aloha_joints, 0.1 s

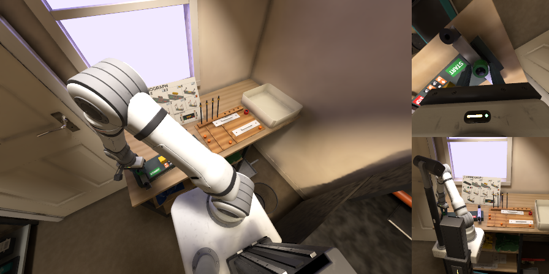R joints -46 37 116 0 26 -112, 390 335 82, 0 0 -100, 38 93 0, 42. Torso joints 554. Base. Head -23 54. Camera -9 122 776, 54 -23 -81, -39 -92 0
[-0.795, 0.651, 2.031, -0.008, 0.462, -1.953, 0.38, 0.554, 0.000, 0.000, 0.000, -0.400, 0.939]

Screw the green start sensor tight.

[-0.795, 0.650, 2.031, -0.011, 0.461, -2.430, 0.38, 0.554, 0.000, 0.000, 0.000, -0.400, 0.939]
